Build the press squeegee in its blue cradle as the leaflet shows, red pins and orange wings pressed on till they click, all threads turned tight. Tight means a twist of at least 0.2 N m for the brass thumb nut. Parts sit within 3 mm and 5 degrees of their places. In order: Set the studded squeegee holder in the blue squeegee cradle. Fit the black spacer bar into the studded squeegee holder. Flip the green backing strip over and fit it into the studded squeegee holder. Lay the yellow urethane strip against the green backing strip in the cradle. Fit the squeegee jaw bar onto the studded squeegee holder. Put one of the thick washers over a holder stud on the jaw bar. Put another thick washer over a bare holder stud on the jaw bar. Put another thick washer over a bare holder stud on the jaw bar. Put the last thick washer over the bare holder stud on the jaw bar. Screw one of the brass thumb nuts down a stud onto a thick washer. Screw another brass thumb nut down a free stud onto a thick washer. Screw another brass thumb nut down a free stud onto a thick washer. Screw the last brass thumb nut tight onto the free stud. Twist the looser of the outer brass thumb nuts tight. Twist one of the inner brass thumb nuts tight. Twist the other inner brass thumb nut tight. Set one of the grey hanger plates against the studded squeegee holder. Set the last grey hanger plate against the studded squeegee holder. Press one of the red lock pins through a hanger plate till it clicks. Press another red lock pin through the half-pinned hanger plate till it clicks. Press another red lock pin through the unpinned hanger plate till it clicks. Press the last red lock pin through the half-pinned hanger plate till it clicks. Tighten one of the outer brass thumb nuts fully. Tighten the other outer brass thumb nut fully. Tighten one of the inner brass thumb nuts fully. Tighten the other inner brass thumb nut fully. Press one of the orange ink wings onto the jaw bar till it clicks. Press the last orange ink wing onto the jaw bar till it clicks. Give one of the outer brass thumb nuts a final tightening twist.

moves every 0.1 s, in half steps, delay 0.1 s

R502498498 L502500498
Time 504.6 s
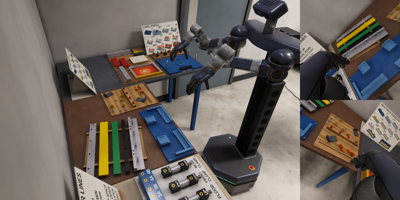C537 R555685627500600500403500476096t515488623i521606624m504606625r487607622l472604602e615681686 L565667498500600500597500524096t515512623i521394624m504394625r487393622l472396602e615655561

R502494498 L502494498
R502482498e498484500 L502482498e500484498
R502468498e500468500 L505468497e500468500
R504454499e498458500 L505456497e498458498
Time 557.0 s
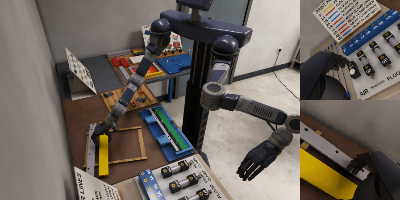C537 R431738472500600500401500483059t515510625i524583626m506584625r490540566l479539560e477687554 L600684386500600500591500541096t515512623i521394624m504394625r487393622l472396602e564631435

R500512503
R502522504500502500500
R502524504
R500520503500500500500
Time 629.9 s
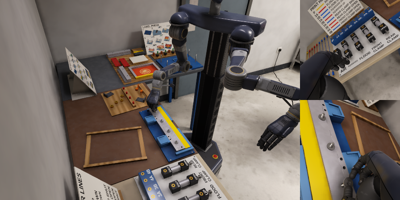C537 R508738541500600500463500407007t518531607i518561608m507545563r490543556l478542551e562699627 L634684421500600500591500541096t515512623i521394624m504394625r487393622l472396602e597631470

hold
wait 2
R499504502
R499508502
R499510502
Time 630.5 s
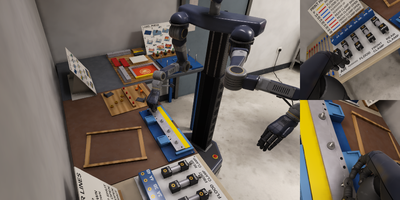C537 R508739541500600500463500407007t518531607i518561608m507545563r490543556l478542551e562699627 L634684421500600500591500541096t515512623i521394624m504394625r487393622l472396602e597631470

R501510503
R501510503
R501510503
R501510503
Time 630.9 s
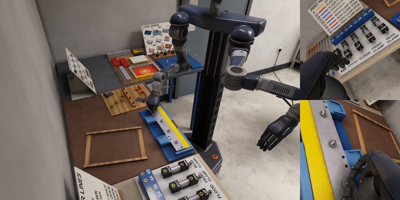C537 R508741541500600500463500407007t518531607i518561608m507545563r490543556l478542551e562699627 L634684421500600500591500541096t515512623i521394624m504394625r487393622l472396602e597631470

R499512502
hold
R501502504
hold
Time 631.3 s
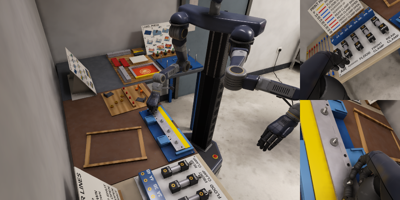C537 R508743541500600500463500407007t518531607i518561608m507545563r490543556l478542551e562699627 L634684421500600500591500541096t515512623i521394624m504394625r487393622l472396602e597631470

R499500502
hold
Rt500503498i501496498
Rt500501500i500500501
Rt500498500i500502500
Rt500497500i500503500
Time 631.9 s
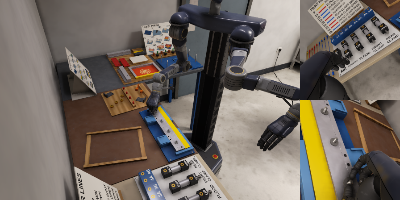C537 R508743541500600500463500407007t518531607i519562608m507545563r490543556l478542551e562699627 L634684421500600500591500541096t515512623i521394624m504394625r487393622l472396602e597631470

Rt499494500i499506499m500500501r500500501l500500501
Rt500494500i499507499m500499505r500498503l500499504
Ri499505500m500500506r500499503l500499503
Rt500498500m500500506r500498506l501498505
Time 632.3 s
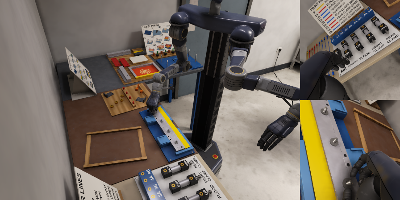C537 R508743541500600500463500407015t517526607i518567608m507544565r490543557l478541552e562699627 L634684421500600500591500541096t515512623i521394624m504394625r487393622l472396602e597631470

Rm500500506r500500504l500499503
Rm500499505r500500504l500500503
Rr500500502l500500502
Rr500500502
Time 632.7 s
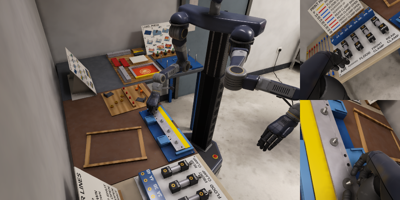C537 R508743541500600500463500407018t517524607i517570608m507544573r490541563l478540557e562699627 L634684421500600500591500541096t515512623i521394624m504394625r487393622l472396602e597631470

Rl501500501
R501490503r500499501l501500501
R501472503r500499501
R501462504r500499501
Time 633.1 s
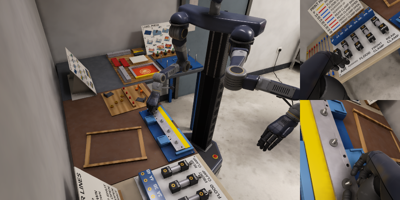C537 R508741541500600500463500407017t517524607i517570608m507543574r490541565l479540559e562699627 L634684421500600500591500541096t515512623i521394624m504394625r487393622l472396602e597631470

R499462504l500499501
R499472502
hold
hold
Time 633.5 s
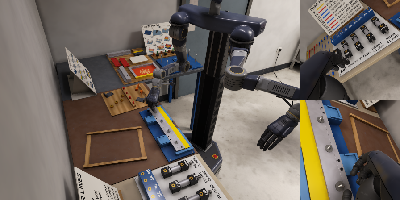C537 R508734541500600500463500407017t517524607i517570608m507543574r490540566l479539560e561699626 L634684421500600500591500541096t515512623i521394624m504394625r487393622l472396602e597631470

hold
Rt500500501i499501502
Rt501495508i498508510
Rt500482516i497521516
Rt499471515i498529513
Rt500471508i500523506
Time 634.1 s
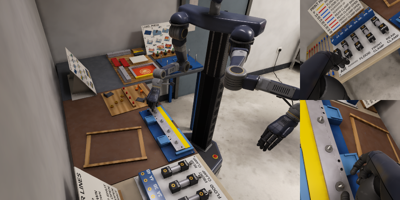C537 R508735541500600500463500407023t518521612i516575615m507543574r490540566l479539560e561699626 L634684421500600500591500541096t515512623i521394624m504394625r487393622l472396602e597631470

Rt499481501i501514499
Rt498491499
hold
hold
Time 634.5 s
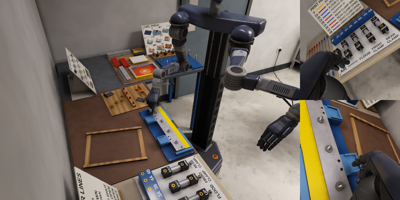C537 R508735541500600500463500407070t516489623i515604624m507543574r490540566l479539560e561699626 L634684421500600500591500541096t515512623i521394624m504394625r487393622l472396602e597631470

Ri500501500
hold
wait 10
R486486510t500513501i500485502
R468474518t500516501i500482502
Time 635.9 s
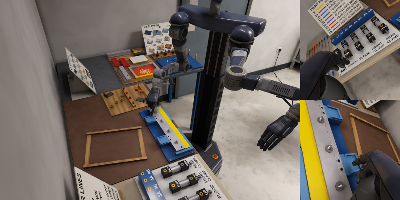C537 R508735541500600500463500407072t515488623i515606623m507543574r490540566l479539560e561699626 L634684421500600500591500541096t515512623i521394624m504394625r487393622l472396602e597631470

R445474529t500514501i500484501
R423480538t500512500i500488500
R405488547t500514500i500488500
R395494552t500513500i500488500
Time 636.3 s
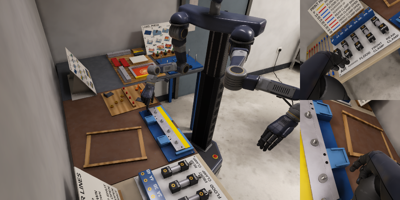C537 R496730547500600500463500407045t515505625i515586625m507543574r490540566l479539560e559700621 L634684421500600500591500541096t515512623i521394624m504394625r487393622l472396602e597631470

R392498553t500511500i500489500
R391502555t500508500i500495500
R391508555500500500500t500503499i500494499
R396514552t502522494i503476493m500500498r500500498l500501498
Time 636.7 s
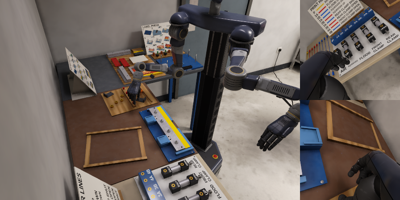C537 R472729558500600500463500407024t515519625i515573625m507543574r490540566l479539560e547702610 L634684421500600500591500541096t515512623i521394624m504394625r487393622l472396602e597631470

R410520544t500502500i500496500m500500501r500500501l500501500
R427528538t501519495i502484495m500500499r500500499l500501499
R458534523t499490502i498514503m500500501r500500501l501500501
R486534510t499492502i499511502
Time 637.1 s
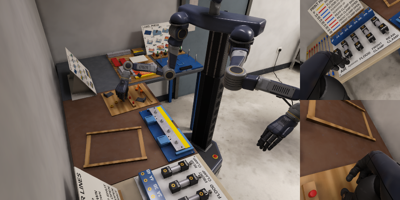C537 R452734567501600500463500407006t516530623i516560623m507543574r490540566l478540559e532700603 L634684421500600500591500541096t515512623i521394624m504394625r487393622l472396602e597631470

R499520504
hold
hold
R502500501
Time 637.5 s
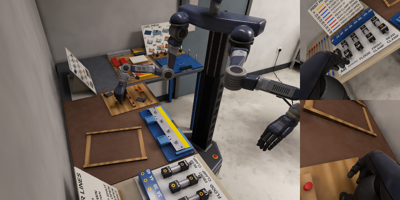C537 R450739568500600500463500407019t515523624i515571625m507543574r490540566l479539559e531700603 L634684421500600500591500541096t515512623i521394624m504394625r487393622l472396602e597631470

R502496501
R501478503
R501458503
R499442502
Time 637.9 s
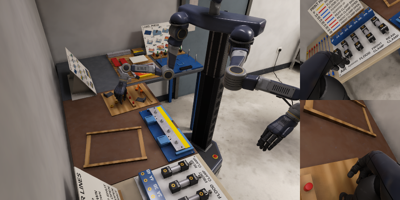C537 R450737568500600500463500407020t515522625i515571625m507543574r490540566l479539559e531700603 L634684421500600500591500541096t515512623i521394624m504394625r487393622l472396602e597631470

R499434502
R501442503
R501458503
R501478503
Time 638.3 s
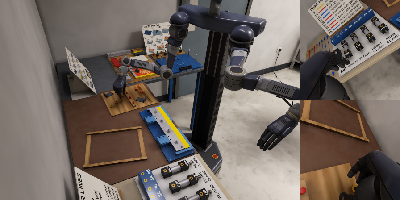C537 R450724568500600500463500407020t515522625i515571625m507543574r490540566l479539559e528699601 L634684421500600500591500541096t515512623i521394624m504394625r487393622l472396602e597631470

hold
R499498502
hold
R499500504
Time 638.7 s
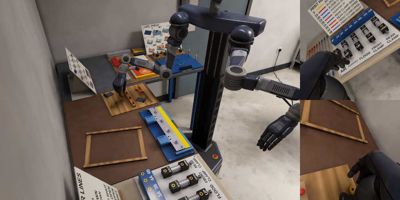C537 R450721568500600500463500407020t515522625i515571625m507543574r490540566l479539559e527698601 L634684421500600500591500541096t515512623i521394624m504394625r487393622l472396602e597631470

R488504510500492500500
R474510520500486500500
R460528530500478500500
R451546536500474500500
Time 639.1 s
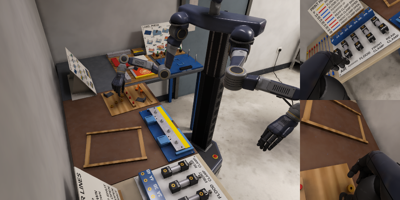C537 R447722570500600500468500405020t515522625i515571625m507543574r490540566l479539559e523697601 L634684421500600500591500541096t515512623i521394624m504394625r487393622l472396602e597631470

R451554536498474499500
R460556530500478500500
R479548518499488502500
R495536509499496502500
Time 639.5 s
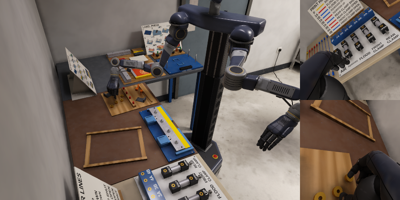C537 R437734577501600500486500401020t515522625i515571625m507543574r490540566l479539559e512692602 L633684422500600500591500541096t515512623i521394624m504394625r487393622l472396602e597631470

R501518503
R502506501
R502500501
hold
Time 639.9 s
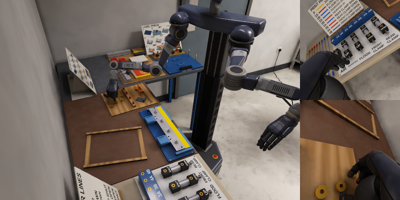C537 R436739578500600500488500401020t515522625i515571625m507543574r490540566l479539559e511692603 L634684422500600500591500541096t515512623i521394624m504394625r487393622l472396602e597631470

hold
hold
hold
R502498501
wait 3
R502512501
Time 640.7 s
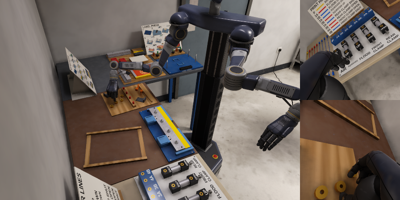C537 R436739578500600500488500401020t515522625i515571625m507543574r490540566l479539559e511692602 L634684422500600500591500541096t515512623i521394624m504394625r487393622l472396602e597631470

R502524501502500501500
R502526501
R502522501
R501520503
